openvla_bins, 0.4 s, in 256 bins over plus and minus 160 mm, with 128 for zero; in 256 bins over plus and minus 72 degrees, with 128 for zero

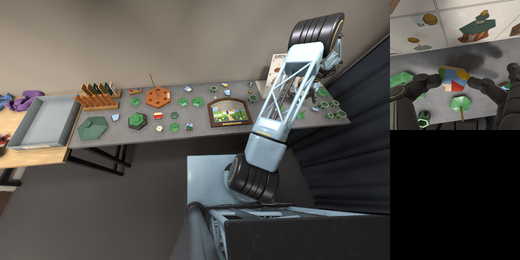R 751 -235 965, 5 46 89, 99 6 -9, 48, tips 0 -37 160, 30 109 168, 0 34 160, -30 116 165. Base. Head -2 63. Camera 803, 0 -45 -89

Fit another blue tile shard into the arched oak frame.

83 125 96 128 133 139 55 128 129 127 128 128 128 128 128 128 128 128 128 128 128 128 128 128
